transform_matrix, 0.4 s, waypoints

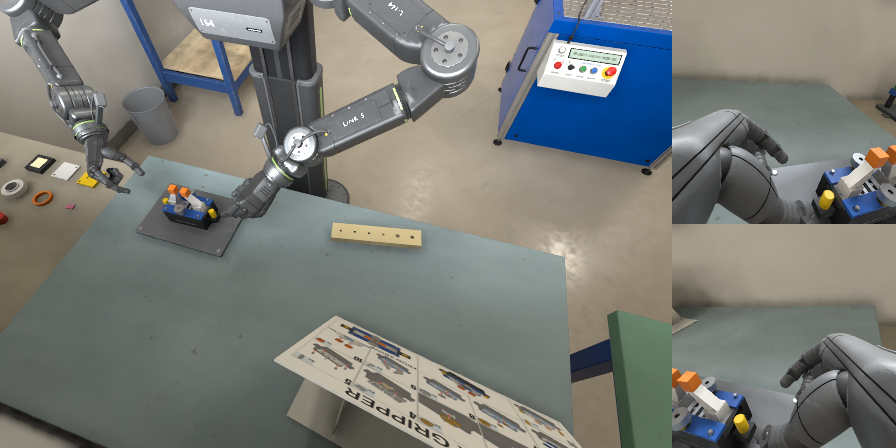R 473 -122 100, -1 76 -65, 100 2 0, 25, tips 12 13 104, 12 65 105, 5 36 62, -8 34 55, -18 33 50. L 467 113 100, 2 -76 -64, -100 -3 0, 25, tips 12 -13 104, 12 -66 105, 6 -37 62, -8 -34 56, -18 -33 50. Base. Camera 809 457 677, -52 -17 -84, -29 96 -1
right matrix: -0.016 1.000 -0.013 0.473 0.648 0.021 0.761 -0.122 0.761 0.004 -0.649 0.100; gripper: 0.025; thumb: 0.012 0.013 0.104; index: 0.012 0.065 0.105; middle: 0.005 0.036 0.062; ring: -0.008 0.034 0.055; little: -0.018 0.033 0.050
left matrix: 0.013 -1.000 0.023 0.467 -0.644 -0.026 -0.765 0.113 0.765 -0.005 -0.644 0.100; gripper: 0.025; thumb: 0.012 -0.013 0.104; index: 0.012 -0.066 0.105; middle: 0.006 -0.037 0.062; ring: -0.008 -0.034 0.056; little: -0.018 -0.033 0.050
base: 0.000 0.000 0.000

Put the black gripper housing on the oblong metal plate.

right matrix: -0.017 1.000 -0.016 0.473 0.646 0.023 0.763 -0.140 0.763 0.003 -0.646 0.129; little: -0.018 0.033 0.049
left matrix: 0.012 -1.000 0.019 0.467 -0.642 -0.023 -0.766 0.130 0.766 -0.003 -0.643 0.128; gripper: 0.026; thumb: 0.013 -0.013 0.104; little: -0.018 -0.033 0.049
